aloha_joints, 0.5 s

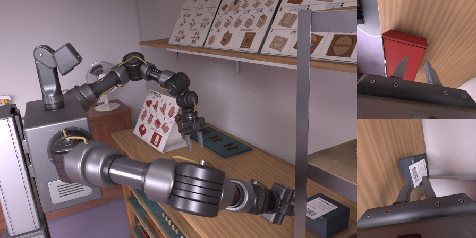R joints 96 61 -127 100 0 -25 -165, 677 -409 112, 86 15 -50, 50 5 87, 30. L joints 113 16 -119 90 -54 24 82, 576 98 162, 2 -21 -98, 100 7 0, 44. Torso joints 691. Base. Camera 38 -1128 720, 34 89 -30, 92 -38 -9
[1.971, 0.271, -2.084, 1.565, -0.950, 0.425, 1.434, 0.40, 1.681, 1.062, -2.224, 1.744, -0.002, -0.434, -2.887, 0.27, 0.691, 0.000, 0.000, 0.000]

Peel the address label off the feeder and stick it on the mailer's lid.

[1.970, 0.271, -2.084, 1.563, -0.950, 0.426, 1.433, 0.40, 1.614, 0.956, -2.198, 1.580, 0.011, -0.392, -2.840, 0.27, 0.691, 0.000, 0.000, 0.000]
